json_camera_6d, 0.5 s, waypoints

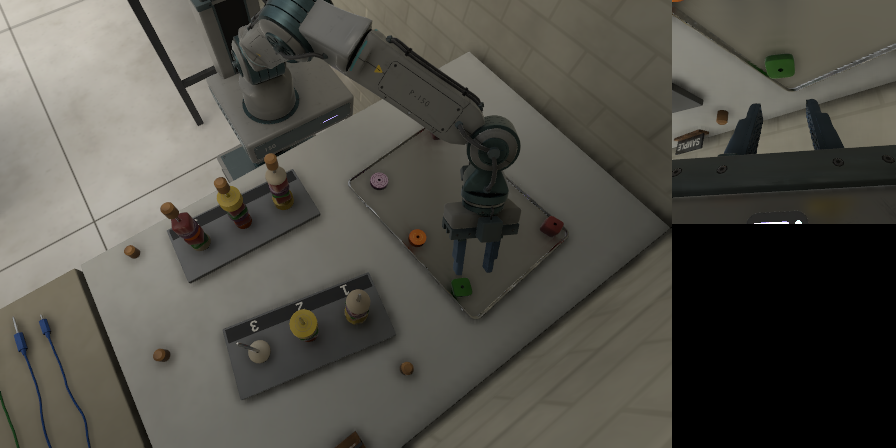R 245 74 648, 6 87 49, 100 -9 3, 43. Base. Camera 712, -1 -40 -92
{"arm": {"position": [0.245, 0.074, 0.648], "rotation": [-0.066, -0.489, 0.870, 0.996, -0.086, 0.027], "gripper": 0.043}, "base": [0.000, 0.000, 0.000]}

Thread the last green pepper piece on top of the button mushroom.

{"arm": {"position": [0.245, 0.114, 0.688], "rotation": [-0.084, -0.488, 0.869, 0.994, -0.107, 0.036], "gripper": 0.043}, "base": [0.000, 0.000, 0.000]}
